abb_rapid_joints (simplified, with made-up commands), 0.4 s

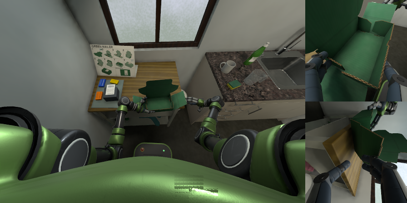R joints 33 15 67 35 -86 -112, 545 -289 53, 30 92 -26, -5 29 96, 26, tips 0 -23 146, 12 21 147, -12 21 147. L joints 1 -5 95 58 -99 14, 481 48 62, 50 -63 -59, -83 -56 -10, 123, tips 0 70 146, 12 -73 145, -12 -67 147. Torso joints 678. Base. Camera 97 0 864, 47 2 -88, 4 -100 0
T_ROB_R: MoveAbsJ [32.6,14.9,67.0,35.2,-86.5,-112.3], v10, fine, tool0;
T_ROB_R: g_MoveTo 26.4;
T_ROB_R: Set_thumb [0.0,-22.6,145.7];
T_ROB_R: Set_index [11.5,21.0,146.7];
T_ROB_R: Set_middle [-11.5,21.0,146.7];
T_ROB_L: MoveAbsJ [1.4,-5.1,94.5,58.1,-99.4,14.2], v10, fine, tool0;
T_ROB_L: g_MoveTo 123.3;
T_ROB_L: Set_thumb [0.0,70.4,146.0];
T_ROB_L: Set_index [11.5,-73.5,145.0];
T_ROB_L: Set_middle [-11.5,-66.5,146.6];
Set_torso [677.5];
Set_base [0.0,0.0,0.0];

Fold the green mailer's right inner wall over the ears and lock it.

T_ROB_R: MoveAbsJ [30.9,13.2,68.6,34.7,-85.4,-110.6], v50, fine, tool0;
T_ROB_R: Set_thumb [0.0,-23.0,145.6];
T_ROB_R: Set_index [11.5,21.7,146.9];
T_ROB_R: Set_middle [-11.5,21.7,146.9];
T_ROB_L: MoveAbsJ [1.5,-4.6,93.3,58.6,-99.7,14.9], v20, fine, tool0;
T_ROB_L: g_MoveTo 105.3;
T_ROB_L: Set_thumb [0.0,65.4,146.7];
T_ROB_L: Set_index [11.5,-64.5,147.5];
T_ROB_L: Set_middle [-11.5,-64.1,147.4];
